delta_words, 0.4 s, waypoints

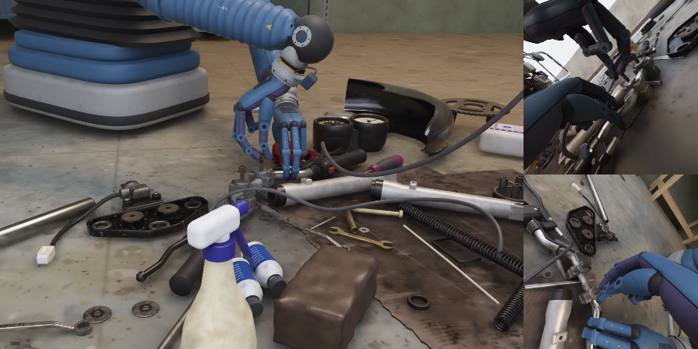R 10 346 1002, 8 100 1, -99 8 9, 7, tips 14 29 145, 24 51 142, 6 50 142, -9 36 58. L 66 408 1051, 8 90 -43, -18 44 88, 19, tips 14 -26 144, 23 -60 143, 7 -59 142, -9 -36 58. Camera 442, 1 37 93, 100 -3 0

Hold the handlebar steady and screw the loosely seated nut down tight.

R down 1 tipaway 1 ccw 9 open 2t500499500i500501500m501501500 L left 1 down 1 tipaway 0 close 15t499478499i499515494m499509496r500501500
